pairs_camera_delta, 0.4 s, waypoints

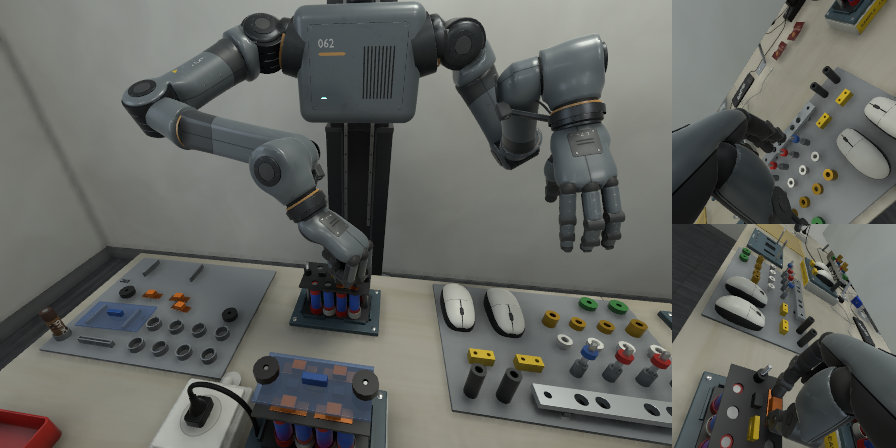R 20 95 514, 2 84 53, 86 26 -44, 4, tips 17 31 124, 25 59 125, 6 44 67, -13 42 59. L 360 -11 474, 30 76 58, 21 -64 74, 96, tips 17 13 122, 29 -106 123, 6 -107 125, -18 -107 121. Base. Camera 1190, -2 -85 -52

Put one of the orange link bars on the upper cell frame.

R: position x=+0 y=+1 z=+0 rotation rx=+0.0 ry=+0.0 rz=+0.1 grip=+6 thumb thumb_x=+0 thumb_y=-4 thumb_z=+0 index index_x=+0 index_y=+4 index_z=+0 middle middle_x=+0 middle_y=+0 middle_z=+0 ring ring_x=+0 ring_y=+0 ring_z=+0 | L: position x=+0 y=+0 z=+0 | base forward=+0 left=+0 turn_left=+0.0
